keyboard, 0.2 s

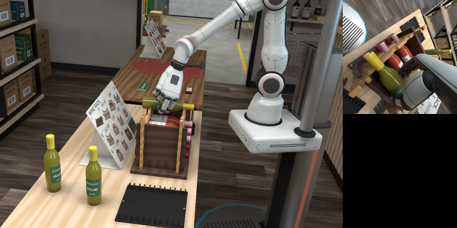R 7 651 1563, -34 80 50, -9 50 -86, 50, tips 21 30 176, 34 101 178, 9 102 178, -14 61 79, -31 59 72. Base. Camera 897, 3 41 91, 100 -6 0

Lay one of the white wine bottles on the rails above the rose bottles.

> f2 x15
